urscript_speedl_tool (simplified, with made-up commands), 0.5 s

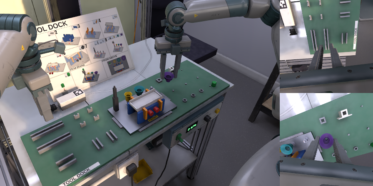R 130 538 750, 0 100 0, 98 0 18, 45. L -270 470 453, 0 100 0, 66 0 -75, 22. Base. Camera 1485, 1 65 76, 100 -2 0

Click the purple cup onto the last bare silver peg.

right: speedl(in_tool([-0.044, -0.113, -0.001, -0.01, 0.00, 0.34]), a=5)
right: rq_move(187)
left: speedl(in_tool([-0.002, 0.000, 0.001, 0.00, 0.00, 0.00]), a=5)
left: rq_move(212)
set_base([0.000, 0.000, 0.000])
